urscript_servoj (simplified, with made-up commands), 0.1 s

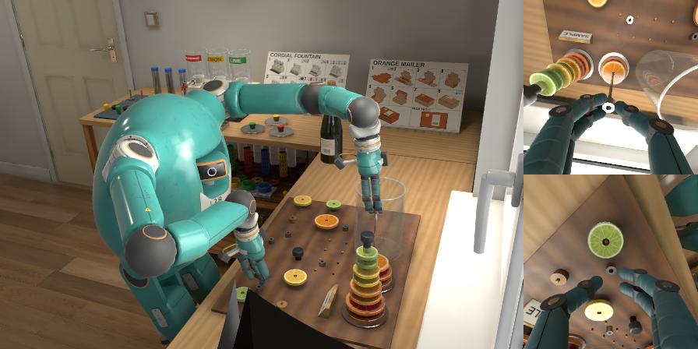R joints 72 71 -74 140 -109 71 123, 308 -160 58, 6 17 -98, -81 59 6, 22, tips 0 -20 145, 12 19 146, -12 19 146. L joints 105 24 -64 62 82 -94 -28, 577 -30 237, 17 -5 -98, -5 100 -5, 10, tips 0 13 146, 12 -13 146, -12 -14 147. Torso joints 467. Base. Camera 743 -1146 880, -34 83 -44, 93 35 -6
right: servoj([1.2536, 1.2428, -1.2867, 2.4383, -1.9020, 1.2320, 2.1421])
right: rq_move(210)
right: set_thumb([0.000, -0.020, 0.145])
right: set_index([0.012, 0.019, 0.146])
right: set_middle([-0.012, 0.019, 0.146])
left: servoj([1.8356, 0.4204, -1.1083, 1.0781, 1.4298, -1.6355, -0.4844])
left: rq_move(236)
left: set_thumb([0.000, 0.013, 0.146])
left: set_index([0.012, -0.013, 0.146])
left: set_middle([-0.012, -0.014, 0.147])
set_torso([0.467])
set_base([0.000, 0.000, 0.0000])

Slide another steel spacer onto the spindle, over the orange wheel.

right: rq_move(211)
left: servoj([1.8194, 0.4202, -1.1123, 1.0885, 1.4200, -1.6232, -0.4788])
left: rq_move(255)
left: set_thumb([0.000, 0.010, 0.145])
left: set_index([0.012, -0.011, 0.146])
left: set_middle([-0.012, -0.010, 0.146])
